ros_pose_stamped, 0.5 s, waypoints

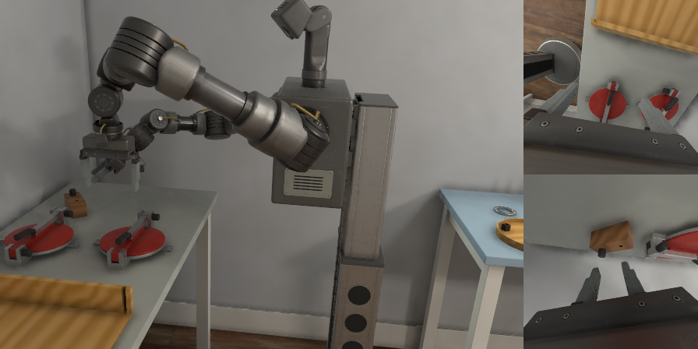R 765 -196 135, 73 14 -67, -36 91 -21, 39. L 522 219 272, 1 0 -100, 100 0 1, 110. Base. Camera 48 1264 688, 10 -94 -33, -99 -11 4
right_pose: {position: {x: 0.7647, y: -0.1960, z: 0.1345}, orientation: {x: -0.212, y: 0.888, z: -0.020, w: 0.408}}
right_gripper: {position: 0.0387}
left_pose: {position: {x: 0.5216, y: 0.2192, z: 0.2724}, orientation: {x: 0.706, y: 0.709, z: 0.003, w: 0.002}}
left_gripper: {position: 0.1098}
base: {forward: 0.0000, left: 0.0000, turn_left: 0.000}

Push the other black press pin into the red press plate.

right_pose: {position: {x: 0.8338, y: -0.2096, z: 0.1055}, orientation: {x: -0.080, y: 0.920, z: 0.036, w: 0.383}}
left_pose: {position: {x: 0.5218, y: 0.2195, z: 0.2723}, orientation: {x: 0.706, y: 0.709, z: 0.002, w: 0.002}}
